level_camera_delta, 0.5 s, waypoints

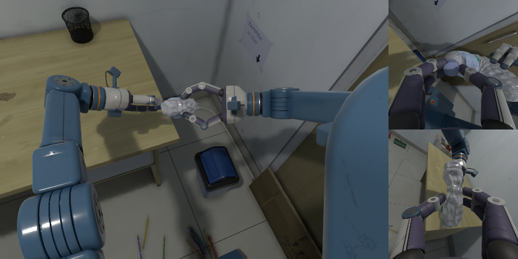R 28 530 401, -97 22 6, -10 -66 75, 29, tips 0 -23 145, 12 23 146, -12 23 146. L -55 583 444, 85 44 30, 53 -75 -39, 20, tips 0 18 143, 12 -19 146, -12 -20 146. Camera 1500, 7 85 53, 100 -9 0

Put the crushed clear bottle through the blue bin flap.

R496520479526514509485t500509497i500492497m500492498 L498501502389441460486t500475488i500521492m500524490
